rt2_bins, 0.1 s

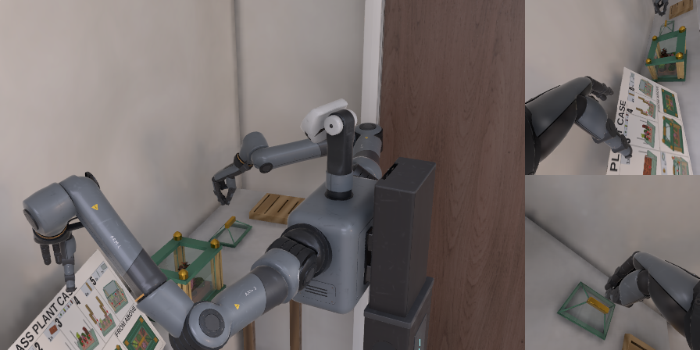R 551 -277 139, 0 2 -100, 99 13 0, 0, tips 17 40 123, 24 52 124, 6 50 124, -13 41 61. L 450 499 334, 1 -1 -100, -76 64 -1, 96, tips 17 13 122, 29 -106 123, 6 -107 125, -18 -107 121. Camera -452 1290 1015, 44 -81 -39, -88 -47 -3

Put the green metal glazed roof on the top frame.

0 128 125 127 128 128 128 255 128 128 128 128 128 128 128 128 128 128 128 128 128 128 128 128 128 128 0 128 128 128 128 128 128 128 128 128 128 128 128
